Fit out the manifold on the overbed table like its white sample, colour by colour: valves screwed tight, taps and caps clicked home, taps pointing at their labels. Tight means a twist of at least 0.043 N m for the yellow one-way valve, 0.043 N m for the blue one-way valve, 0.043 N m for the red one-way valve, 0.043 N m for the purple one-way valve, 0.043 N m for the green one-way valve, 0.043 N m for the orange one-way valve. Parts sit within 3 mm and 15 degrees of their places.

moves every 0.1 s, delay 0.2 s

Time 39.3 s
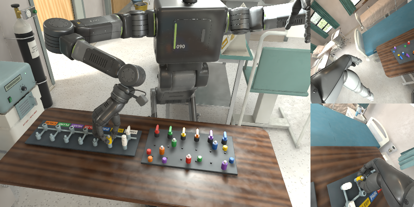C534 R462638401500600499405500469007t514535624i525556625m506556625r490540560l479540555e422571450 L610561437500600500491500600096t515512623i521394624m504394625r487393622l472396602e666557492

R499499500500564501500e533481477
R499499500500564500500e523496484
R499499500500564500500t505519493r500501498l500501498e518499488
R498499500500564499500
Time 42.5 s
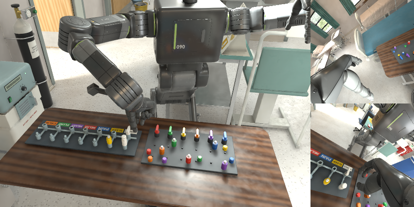C534 R487627405500600500521500598024t514527624i524566625m506566626r490539563l479539558e437565439 L610562437500600500490500600096t515512623i521394624m504394625r487393622l472396602e666557492

R547499510500441500500r500501501e564476485
R547499510500441500500r500501501e564469493
R546501510500441500500r500501501e560473498
R544505510500443500500e551484500
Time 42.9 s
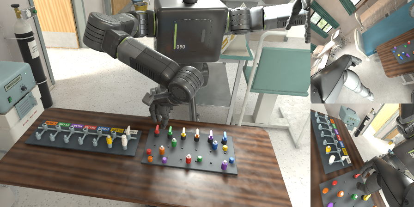C534 R508627409500600500436500577024t514527624i524567625m506566626r490540565l478539560e466557430 L610562437500600500491500600096t515512623i521394624m504394625r487393622l472396602e666557491

R539512509500449500500e540496500
R527518506500464499500
R513519503500481499500
R503513501
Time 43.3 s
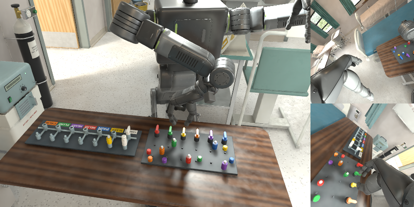C534 R524631412499600500402499521024t514527624i524567625m506566626r490540566l478539560e483553429 L610562437500600500491500600096t515512623i521394624m504394625r487393622l472396602e666557491

hold
R499500501
hold
R499499501500500500500
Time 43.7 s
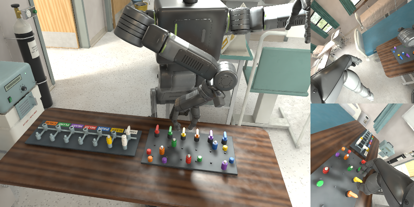C534 R525635412500600500401500515024t514527624i524567625m506566626r490540566l478539560e484555429 L610562437500600500491500600096t515512623i521394624m504394625r487393622l472396602e666557491

R499501501t501505500i500495500m501494499
R499505501
R500510501i500495500m500494500
R500512501500501500500t500504500i500495500m500495500
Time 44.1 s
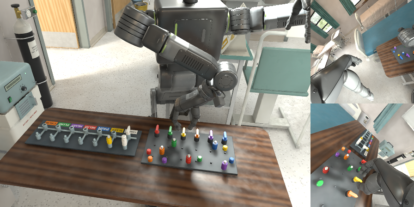C534 R525636412500600500401500515017t515531624i524563626m507562625r490540566l478539560e484555429 L610562437500600500491500600096t515512623i521394624m504394625r487393622l472396602e666557491

R499510501i500495500m500495500
R499507501t500504500i500494500m500495500
R499503500t500504500i500494500m500495500
Rt500504500i500499500m500499500
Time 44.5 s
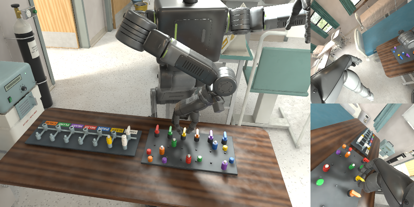C534 R525640412499600500401499516007t515535624i524557626m507556625r490540566l478539560e485558428 L610562437500600500491500600096t515512623i521394624m504394625r487393622l472396602e666557491

Rt500503499i499496499m500498499
Rt501511496i498493497m499494497r500500498l501500498
Rt502517493i497489496m499490495r500500497
R499500501t502518493i497489495m499490495r500500497l501500497
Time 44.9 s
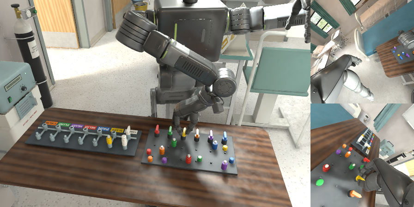C534 R525640412499600500401499516005t515536624i524557626m507555626r490540566l478539560e485558428 L610562437500600500491500600096t515512623i521394624m504394625r487393622l472396602e666557491

R499494501t502518493i498488495m499489495r500500497
R499483501m499490495r500500497l501500498
R491471501r500500497l500500498
R475464501r500500497l500500498
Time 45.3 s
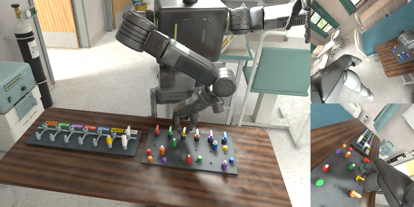C534 R525638412499600500401499516003t515537624i524555625m506554625r490540561l479539556e485557428 L610562437500600500491500600096t515512623i521394624m504394625r487393622l472396602e666557492

R456469501
R440480502t502519493i497490496r500501497l500501498
R433493502e443488513
R430498502
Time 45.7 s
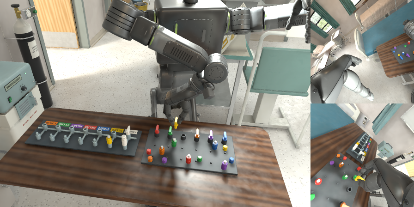C534 R511627412500600500401500516003t515537624i524555625m507554625r490540558l479540554e470549431 L610562437500600500491500600096t515512623i521394624m504394625r487393622l472396602e666557491

R432499502r499501499l500501498
R432499502
R433502502
R436505502r500502499e452504527
